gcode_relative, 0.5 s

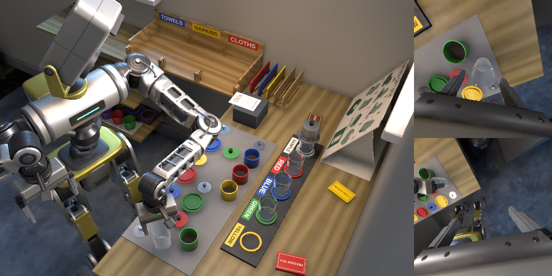R 287 -227 348, 0 0 -100, 0 -100 0, 110. L 399 -2 111, 0 0 -100, -41 -91 0, 77. Base. Camera 994 -350 1209, -50 47 -73, 69 72 -2

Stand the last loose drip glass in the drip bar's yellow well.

T2 G91 G1 X0.1 Y-0.1 Z-27.7 A0.0 B0.1 C-0.1 S72.1
